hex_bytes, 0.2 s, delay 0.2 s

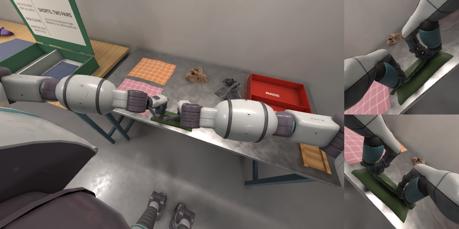R 56 604 368, 0 100 4, 5 -4 100, 0, tips 21 53 151, 34 67 154, 6 65 152. L -61 606 403, 1 100 3, -53 3 -85, 0, tips 17 -51 153, 29 -61 154, 5 -64 155. Base. Head 24 57. Camera 670, 0 84 54, 100 0 0

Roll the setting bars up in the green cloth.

800800800800800800FFF800800800800800800800800800800800800800800800FFF800800800800800800800800800800800800800800
